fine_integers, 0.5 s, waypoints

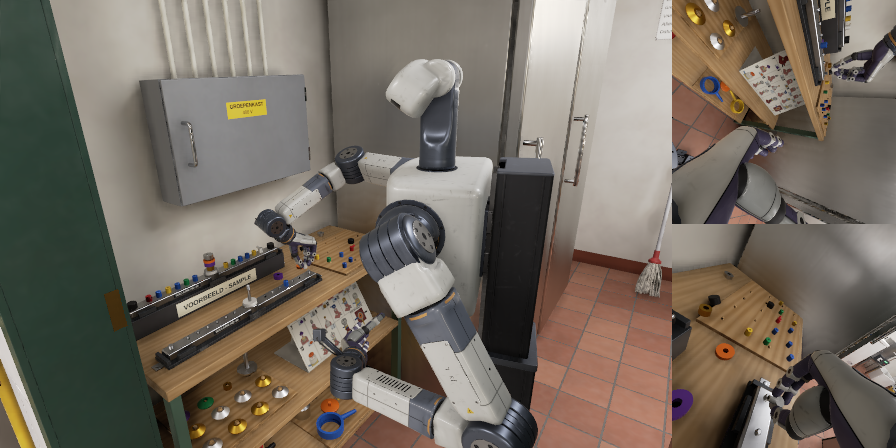R 522 -271 80, -5 -11 -99, -38 -92 12, 7, tips 15 33 124, 24 55 126, 6 54 125, -10 43 56, -22 42 51. L 216 -46 53, -29 -92 26, -64 38 66, 96, tips 15 12 123, 21 -106 124, 4 -106 125, -13 -107 122, -28 -104 102. Base. Camera -86 813 662, 38 -86 -34, -92 -39 -4
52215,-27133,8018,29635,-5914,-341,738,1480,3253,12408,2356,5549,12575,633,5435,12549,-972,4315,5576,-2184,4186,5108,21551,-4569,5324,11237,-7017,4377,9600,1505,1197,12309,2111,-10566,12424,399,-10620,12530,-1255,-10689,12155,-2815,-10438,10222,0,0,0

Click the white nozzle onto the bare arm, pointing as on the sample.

53338,-24024,7607,29231,-7633,-446,0,1694,4616,12001,2165,4694,12258,611,4979,12358,-982,4339,5558,-2149,4187,5109,21542,-4574,5318,11244,-7017,4369,9600,1501,1195,12310,2112,-10563,12425,399,-10616,12531,-1258,-10692,12153,-2816,-10435,10223,-8,-21,4
